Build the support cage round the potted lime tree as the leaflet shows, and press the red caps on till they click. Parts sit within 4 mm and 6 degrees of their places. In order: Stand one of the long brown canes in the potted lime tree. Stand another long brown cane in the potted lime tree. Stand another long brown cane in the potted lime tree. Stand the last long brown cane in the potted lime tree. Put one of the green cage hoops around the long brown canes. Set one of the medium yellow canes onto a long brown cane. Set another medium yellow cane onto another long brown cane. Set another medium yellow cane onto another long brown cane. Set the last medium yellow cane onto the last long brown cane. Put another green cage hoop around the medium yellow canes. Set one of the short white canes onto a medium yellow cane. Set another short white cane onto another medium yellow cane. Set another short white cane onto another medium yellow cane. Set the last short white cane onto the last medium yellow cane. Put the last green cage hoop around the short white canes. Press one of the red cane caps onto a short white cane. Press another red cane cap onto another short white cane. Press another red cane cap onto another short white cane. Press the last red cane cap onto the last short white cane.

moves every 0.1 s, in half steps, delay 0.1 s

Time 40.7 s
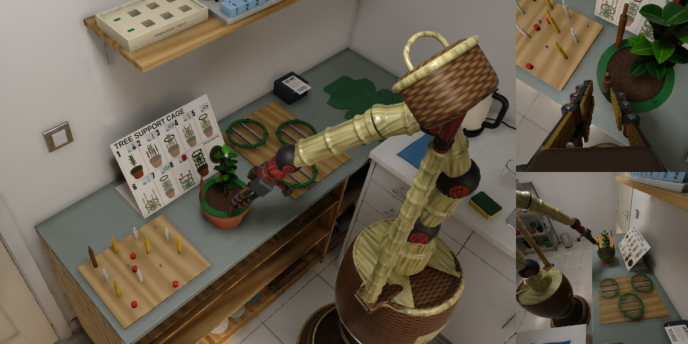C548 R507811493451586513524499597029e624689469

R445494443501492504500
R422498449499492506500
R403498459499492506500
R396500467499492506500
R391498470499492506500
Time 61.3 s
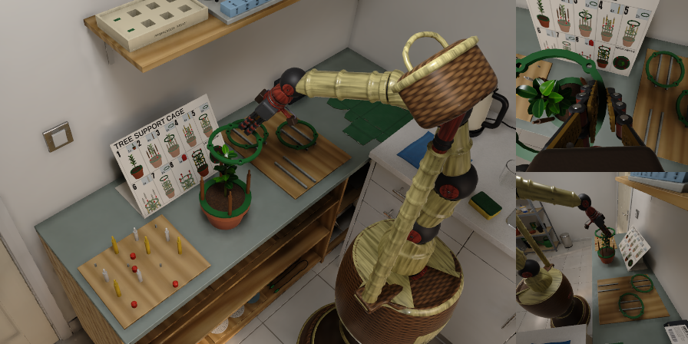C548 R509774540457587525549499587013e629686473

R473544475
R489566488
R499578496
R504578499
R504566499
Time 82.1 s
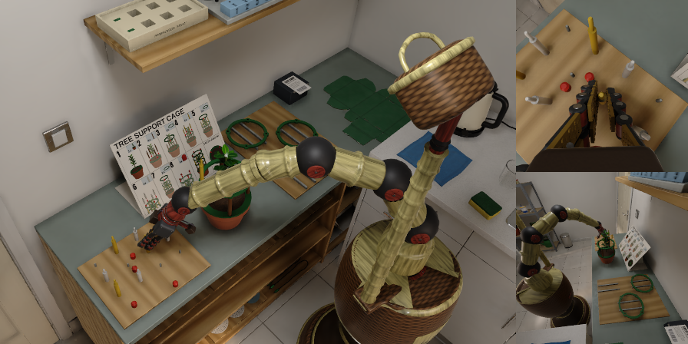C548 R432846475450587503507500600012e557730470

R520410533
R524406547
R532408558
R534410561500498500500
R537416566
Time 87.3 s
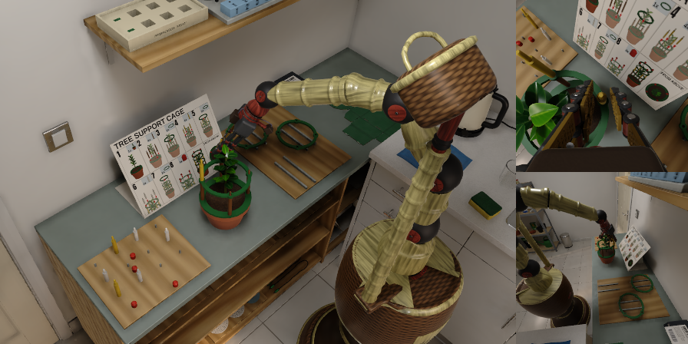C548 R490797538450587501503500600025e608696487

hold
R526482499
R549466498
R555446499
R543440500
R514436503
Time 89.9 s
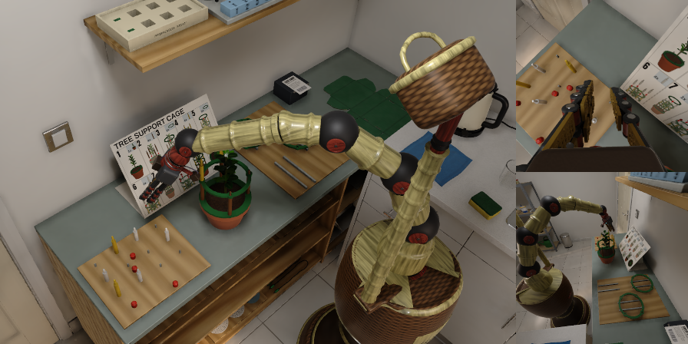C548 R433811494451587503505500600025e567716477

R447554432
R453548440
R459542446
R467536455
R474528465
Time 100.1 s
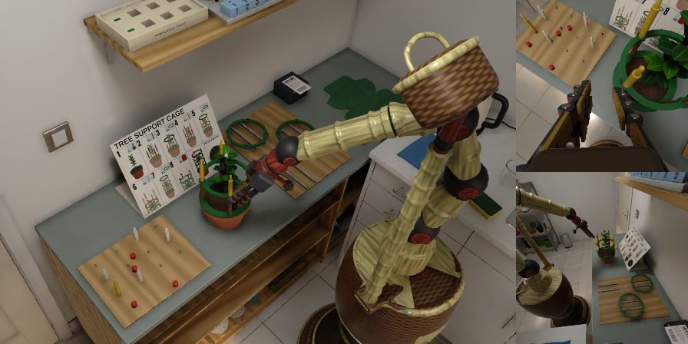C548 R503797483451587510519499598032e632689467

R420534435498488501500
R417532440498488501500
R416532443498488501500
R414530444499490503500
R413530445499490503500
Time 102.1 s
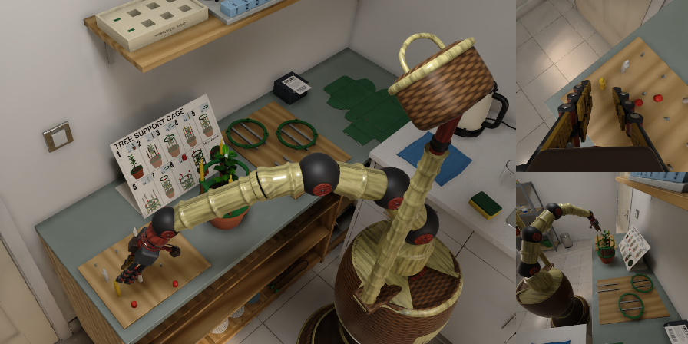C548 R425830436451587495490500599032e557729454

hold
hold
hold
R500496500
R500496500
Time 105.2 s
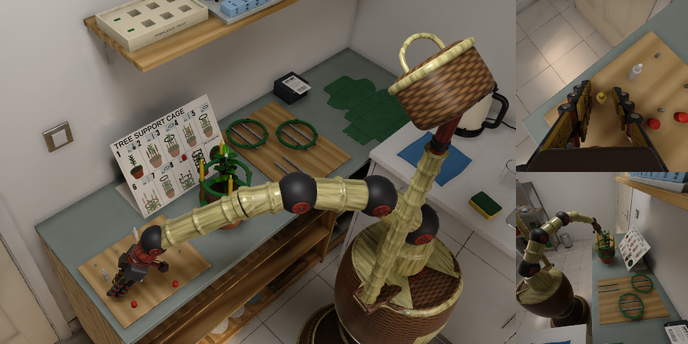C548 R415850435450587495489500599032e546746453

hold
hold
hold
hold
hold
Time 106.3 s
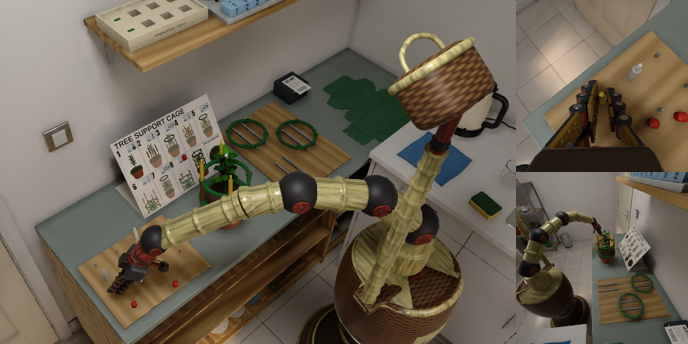C548 R415849435450587495489500599012e546746453

R526428514500504500500
R548430525500508500500
R568432536502510499500
R584436547502512499500
R592444551501514497500
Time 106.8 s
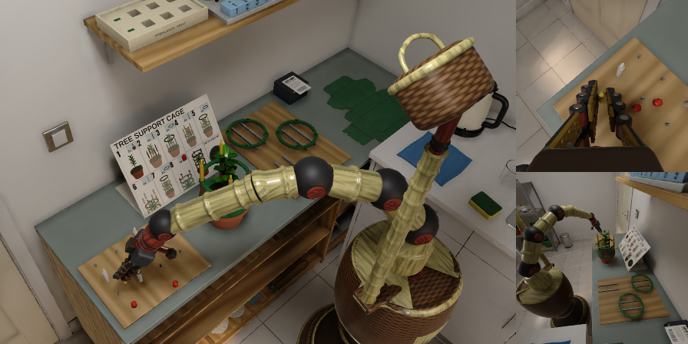C548 R423833439449586497493500600012e555731455

R594450555501514497500
R594454555501512497500
R597456555501512497500
R597456555501512497500
R599456554501514497500
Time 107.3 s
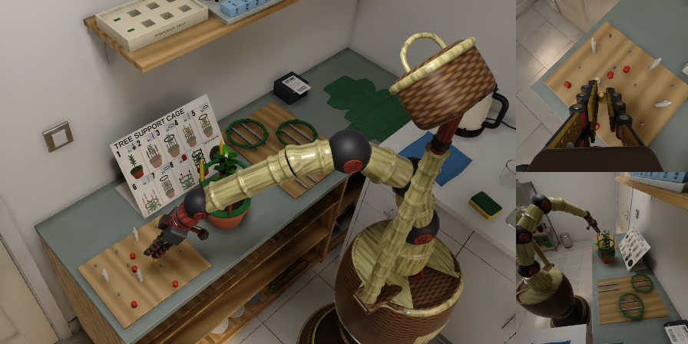C548 R446820452449586502504500600012e575712460

R599458554502514499500
R600460556502514499500
R600460556501512497500
R599460554501512497500
R599460554501514497500
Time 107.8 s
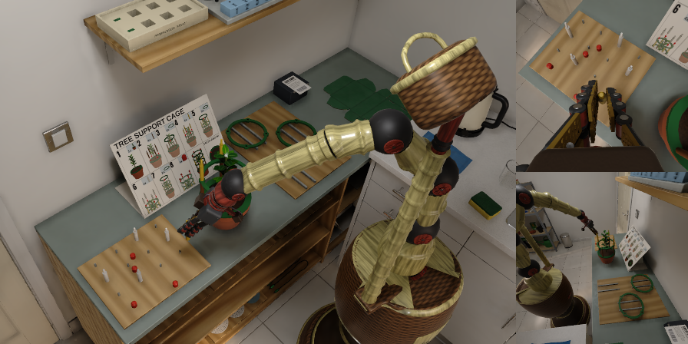C548 R470810466449586508515500599012e598699465

R598462557501514497500
R597460558501514497500
R596460561502512499500
R596460563502514499500
R590460570502514499500
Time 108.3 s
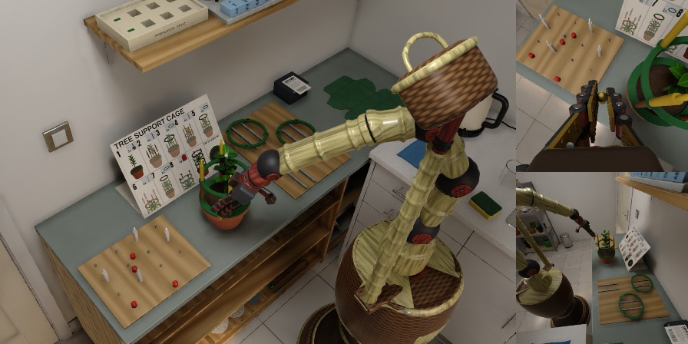C548 R494801480451586513526500597012e622691467

R583462577501514497500
R569466589501514497500
R555470596501514497500
R535474599502514499500
R520480595502512499500
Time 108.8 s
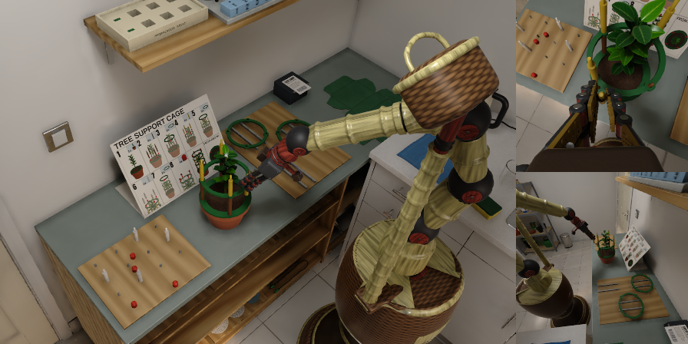C548 R513792500453586518536501593012e639689467

R505488583503510498500
R497492572
R495494557503504501500
R496494541
R500494522501502502500
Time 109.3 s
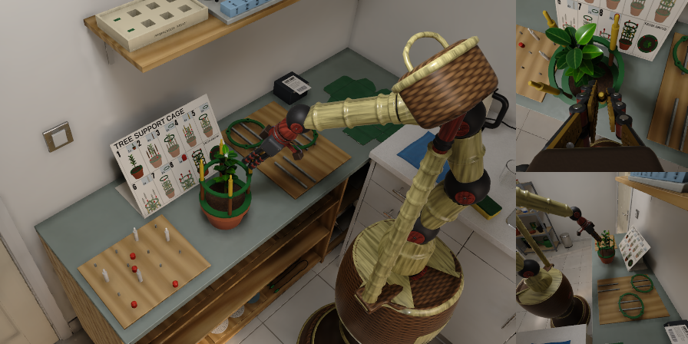C548 R515790520455587521542500591012e636688469

hold
hold
hold
hold
R503500501
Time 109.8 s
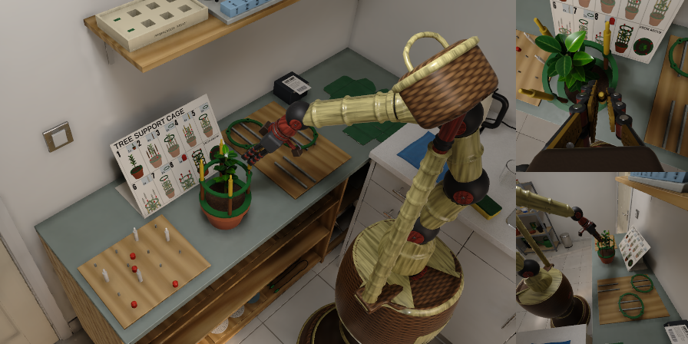C548 R514790522455586522543499590012e635688469

R502504503
R501506502
R503508501
R502508499
R504508499
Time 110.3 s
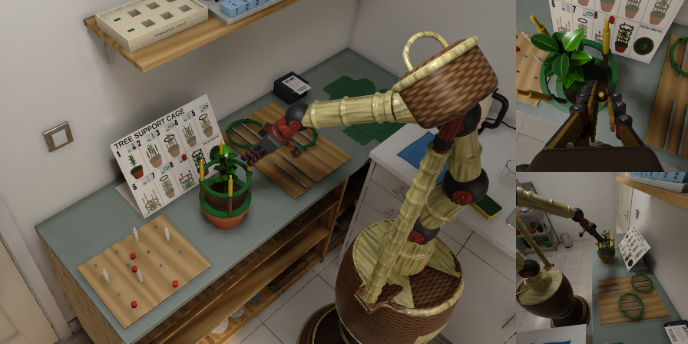C548 R514792523455586522543500590012e634689470

R503508501
R504508499
R503508498
R503508498
R503508501
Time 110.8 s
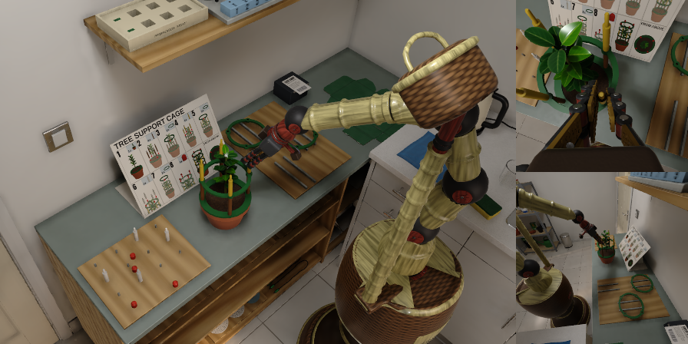C548 R514795523455586522543500590012e633689470

R503508501
R503506501
hold
R503500498
hold
hold
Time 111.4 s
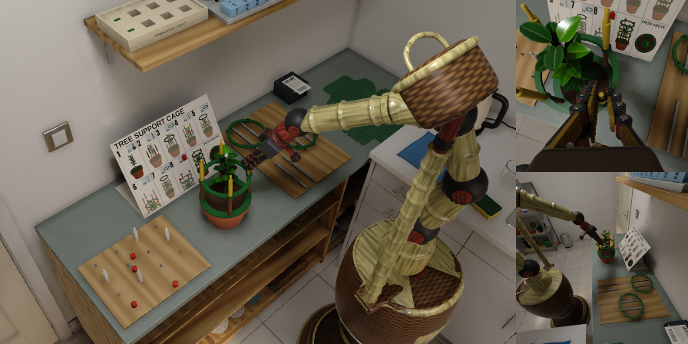C548 R514797523454586522543500590012e632689470

R503500501500500500513
hold
hold
hold
hold
hold
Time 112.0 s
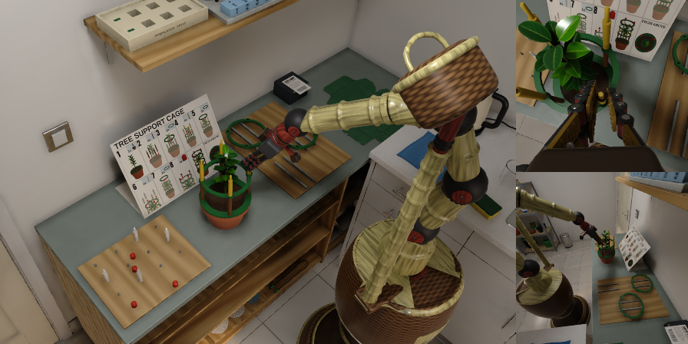C548 R514797523455586522543499590018e632689471

hold
hold
hold
R524484489500500500507
R545472482
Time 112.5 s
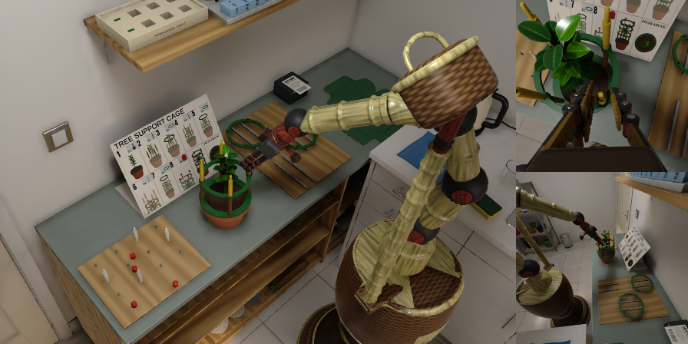C548 R514797523455586522543499590025e632689471

R563470486500502500500
R566484501500504500500
R564504527499508498500
R558518550499510498500
R545526574499512498500
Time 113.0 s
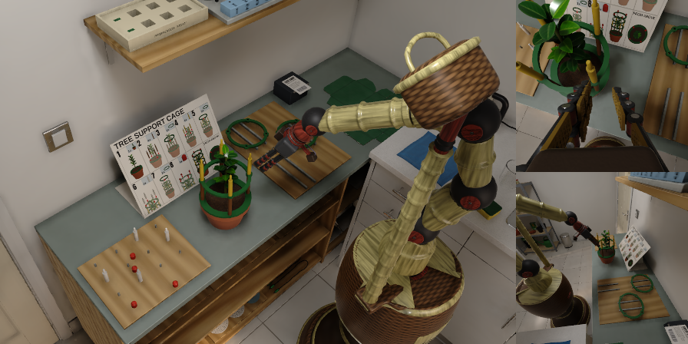C548 R527793522455586523545499589032e644689465

R531532590500512500500
R518536601502512499500
R511538606502510499500
R506538606502510499500
R505538608503512501500
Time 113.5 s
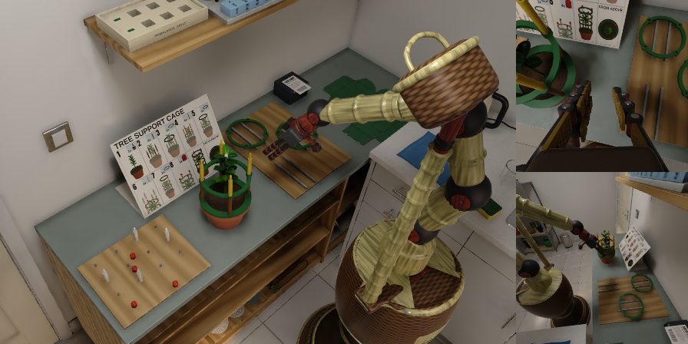C548 R534802544458587526553500585032e636690471

R503538609503512501500
R502538607503510501500
R502538607503510501500
R500538608503510501500
R500538608503512501500
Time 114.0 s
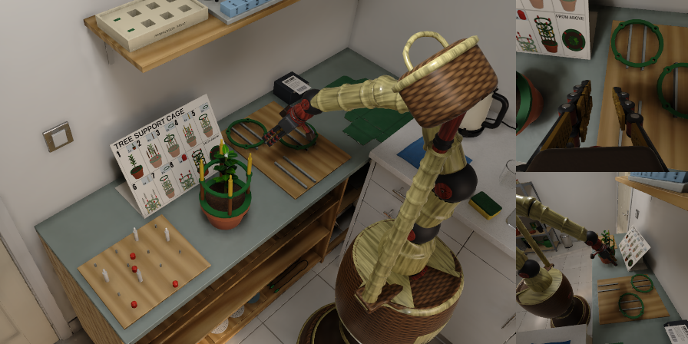C548 R534813571460587530560500580032e622694487

R499538607501512502500
R501538605501510502500
R501536605503510501500
R501536605503510501500
R498536600503510501500
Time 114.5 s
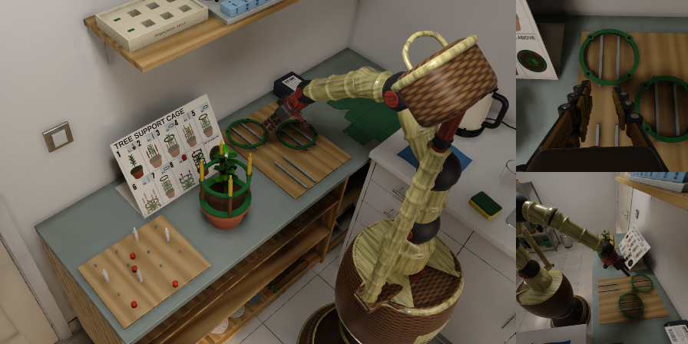C548 R534823598463587533567500574032e612703506

R498534593503508501500
R497528582503506501500
R498522569
R497518553501504502500
R500508532
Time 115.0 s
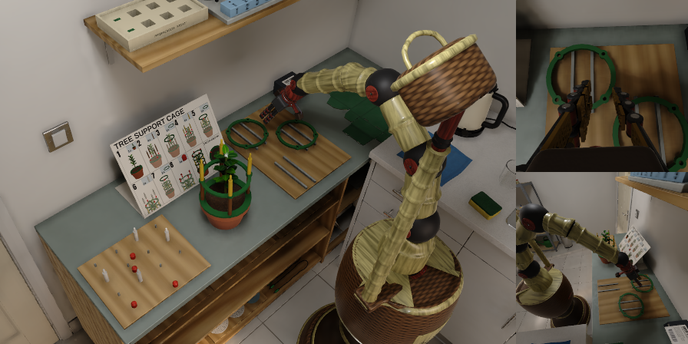C548 R533832621465587535571500570032e606714522

R501500512
hold
hold
hold
hold
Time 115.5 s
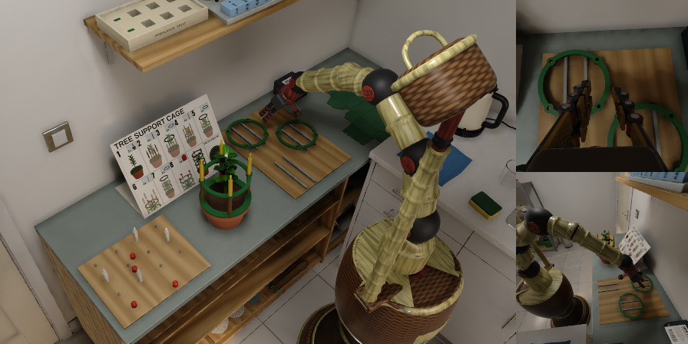C548 R533834625465587536572500569032e605716525

hold
R500496500
hold
hold
hold
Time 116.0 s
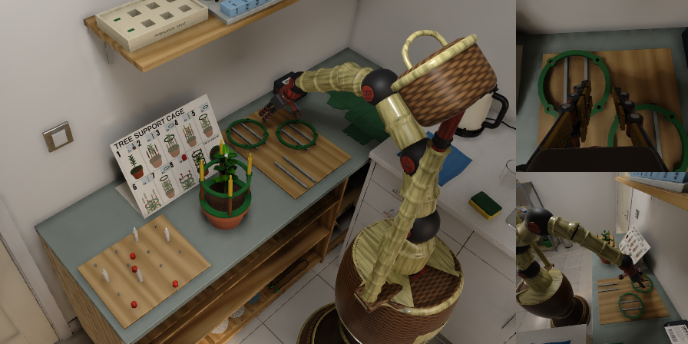C548 R533834625465587536572500569032e605716525

R493522519
R483548536
R478572546
R477570544
R485564532
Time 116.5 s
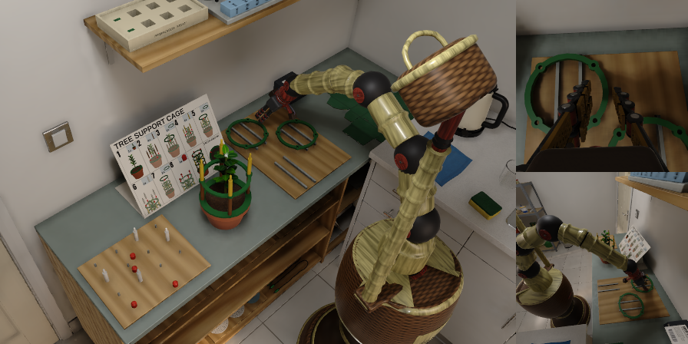C548 R529844632466587536572500569032e601723532

R492552517
R497542507
R499530506
R499516503
R501504502
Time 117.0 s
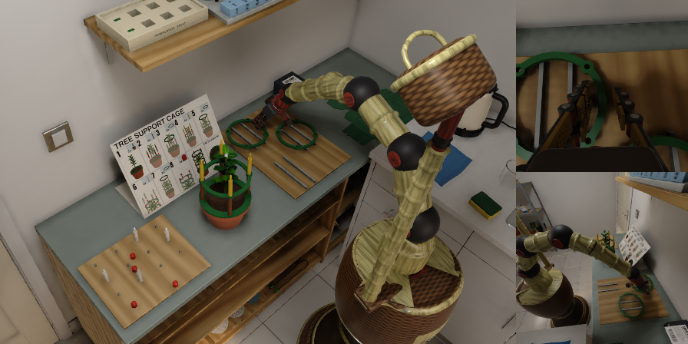C548 R526856636465587536572500569032e597733538

hold
R503496498
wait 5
R503496498500500500468
hold
hold
hold
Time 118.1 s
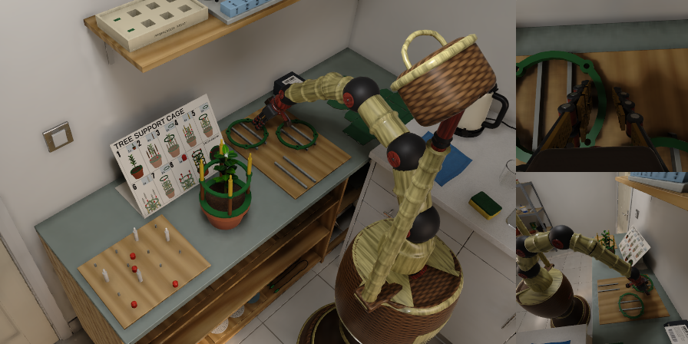C548 R526857636465587536572500569032e597734539

hold
hold
hold
hold
hold
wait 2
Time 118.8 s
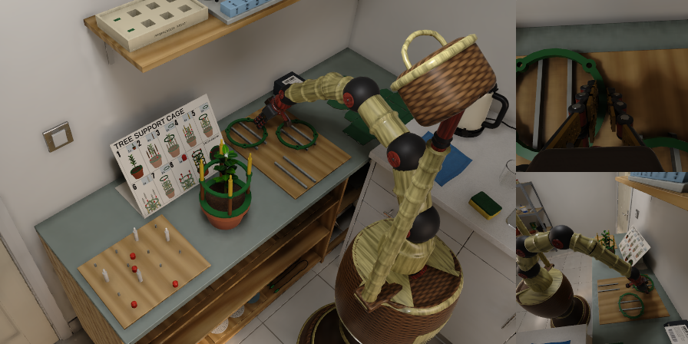C548 R526857636465587536572500569014e597734539

hold
hold
hold
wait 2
R503472498
R504448495
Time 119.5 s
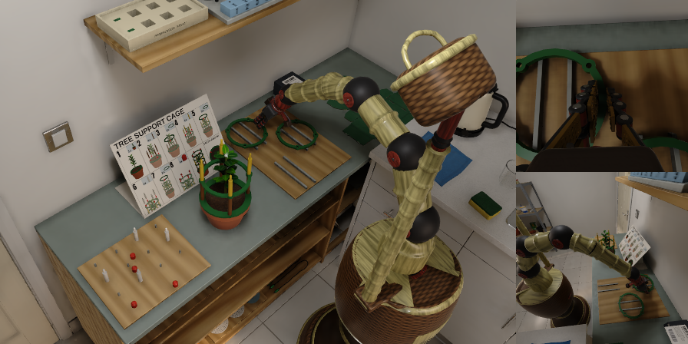C548 R526857636465587536572500569013e597734539

R502416484500498500500
R500406468499494498500
R500396457500492500500
R499394448500490500500
R499396441500490500500
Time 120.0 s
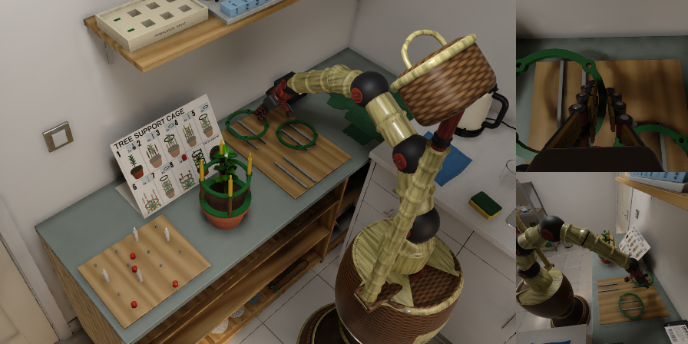C548 R526839631464586536570499571013e600722531

R495398436497490499500
R492402431497490499500
R488404428497488499500
R485410424500488500500
R483412420498490501500
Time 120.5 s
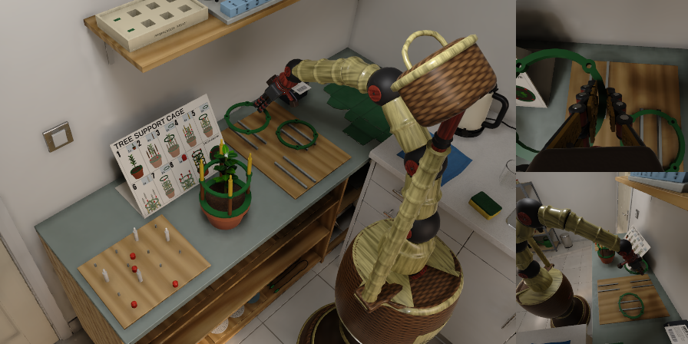C548 R524814615462586532563499577013e607707515

R481414419497490499500
R480414417497490499500
R479418415499490498500
R475418413500490500500
R474422411498488501500
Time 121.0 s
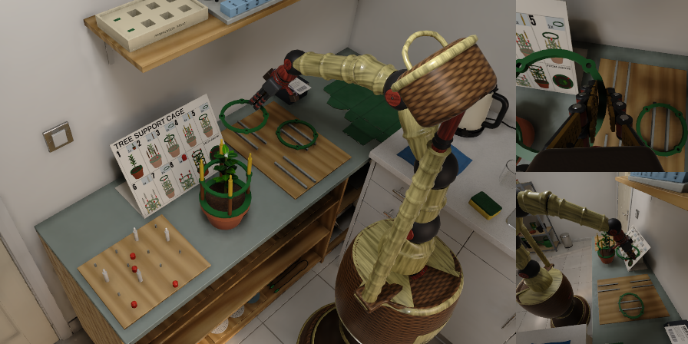C548 R519793594459587529557499582013e613697499

R475428409498488501500
R473438402497490499500
R472446398497492499500
R472460391498494501500
R477476387
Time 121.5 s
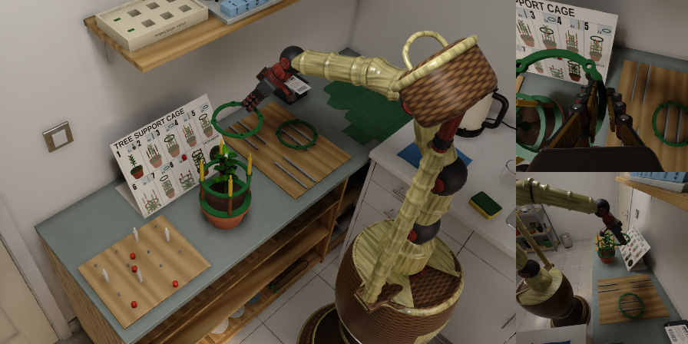C548 R511777571457587526550499587013e619691486

R481488390
R486494396
R486498408
R488500421
R493506440
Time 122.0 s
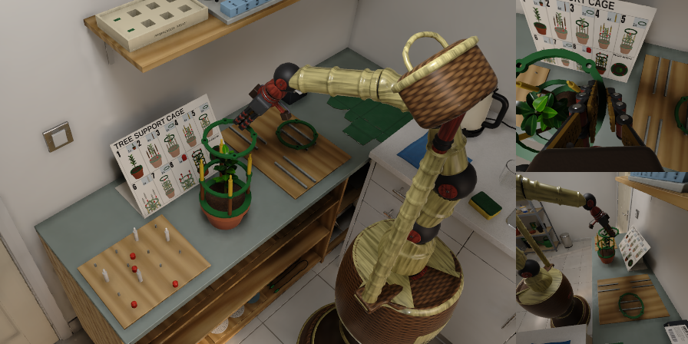C548 R506774545457586526549499587013e625689476

R497514456
R500522476
R502526492
R502520499
hold
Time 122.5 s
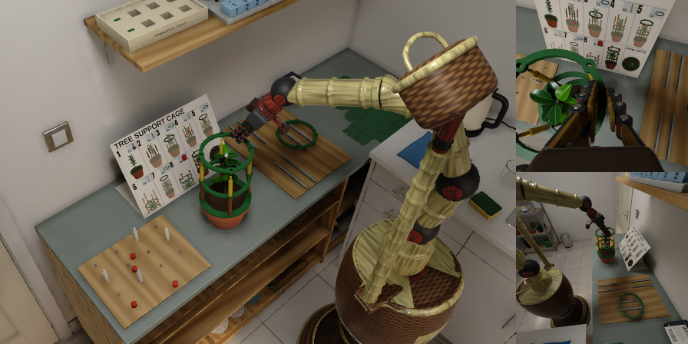C548 R504779535457587525548499587013e625689474

hold
hold
hold
hold
R503500501
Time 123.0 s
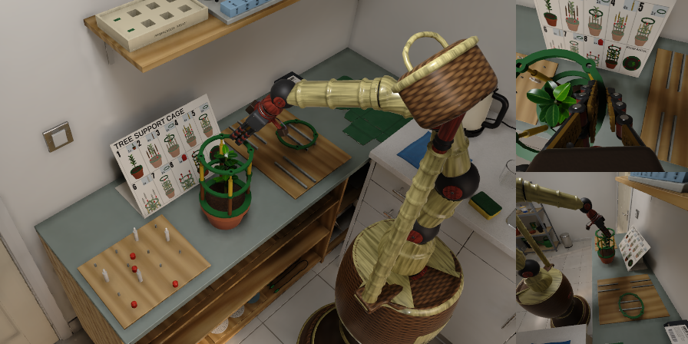C548 R504780535456587525548499588013e625689474

R504504499
R503506498
R503506498
R502506499
R503508501
